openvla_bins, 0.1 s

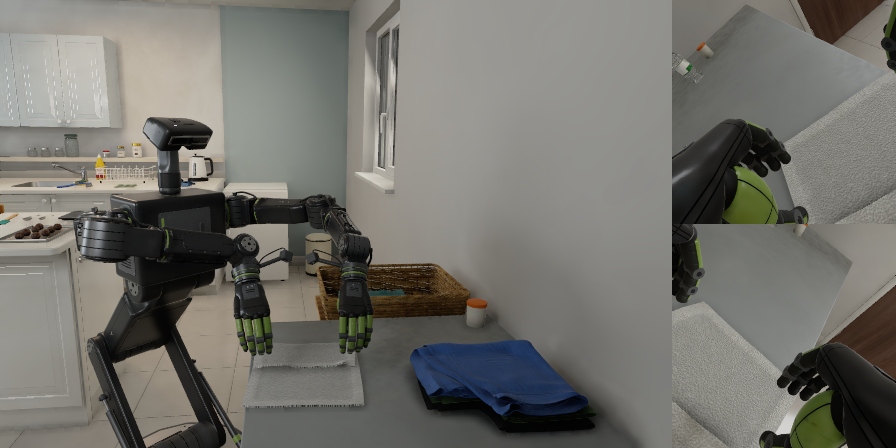R -162 268 1055, 10 98 20, 27 16 -95, 47, tips 15 16 124, 21 78 126, 4 78 125, -12 79 122, -28 80 109. L 21 268 1071, -6 98 20, -3 -20 98, 47, tips 15 -16 124, 21 -78 125, 4 -78 126, -13 -78 121, -28 -80 109. Base. Camera 1369, 1 -98 -20

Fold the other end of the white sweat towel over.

128 129 125 128 128 128 126 128 128 128 128 128 128 128 128 128 128 128 128 128 128 128 128 130 125 128 128 128 125 128 128 128 128 128 128 128 128 128 128 128 128 128 128 128 128 128 128
